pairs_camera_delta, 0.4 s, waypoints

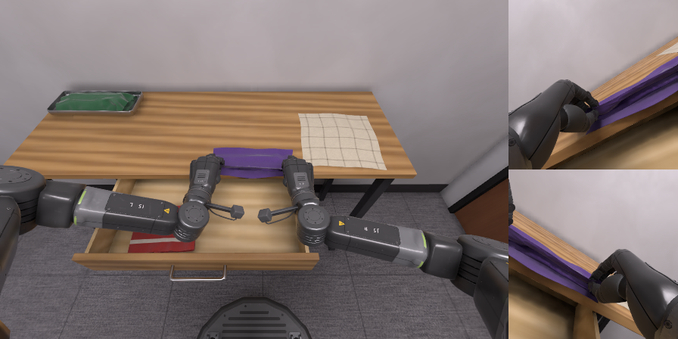R 91 2 678, -10 -8 99, -1 -100 -9, 0, tips 13 48 122, 17 57 126, 4 54 125, -13 49 121, -27 52 110. L -106 -5 683, 10 -8 99, -1 100 9, 0, tips 16 -52 121, 24 -57 126, 3 -52 124, -13 -49 121, -28 -51 110. Base. Head 0 50. Camera 1379, 0 -61 -79

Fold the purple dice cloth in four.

R: position x=+0 y=-8 z=-2 rotation rx=-1.1 ry=+0.0 rz=+0.0 thumb thumb_x=+5 thumb_y=+23 thumb_z=-12 index index_x=+3 index_y=-18 index_z=-7 middle middle_x=+1 middle_y=-7 middle_z=-3 ring ring_x=+0 ring_y=+0 ring_z=+0 | L: position x=+0 y=-8 z=-2 rotation rx=-0.8 ry=+0.0 rz=+0.0 thumb thumb_x=+3 thumb_y=-18 thumb_z=-10 index index_x=-5 index_y=+18 index_z=-8 middle middle_x=+1 middle_y=+5 middle_z=-3 ring ring_x=+0 ring_y=+0 ring_z=+0 little little_x=+0 little_y=+0 little_z=+0 | base forward=+0 left=+0 turn_left=+0.0
